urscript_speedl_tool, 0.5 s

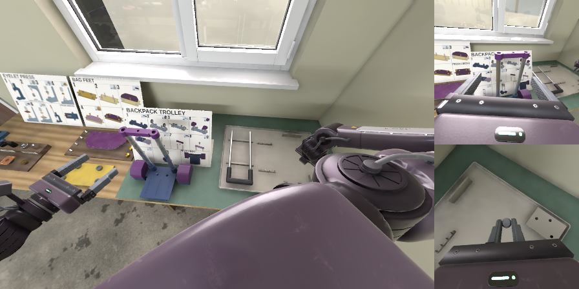R 438 607 354, 44 85 30, 57 0 -82, 20. L -353 384 200, 39 22 90, 92 0 -40, 110. Base. Head -30 54. Camera 711, 0 81 59, 100 0 0

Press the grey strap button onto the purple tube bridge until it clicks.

speedl(in_tool([-0.019, -0.256, -0.079, 0.29, -0.16, -0.39]), a=5) # right
rq_move(254) # right
speedl(in_tool([0.000, 0.001, 0.000, 0.00, 0.00, 0.00]), a=5) # left
rq_move(0) # left
set_base([0.000, 0.000, 0.000])
set_head([0.00, 0.00])
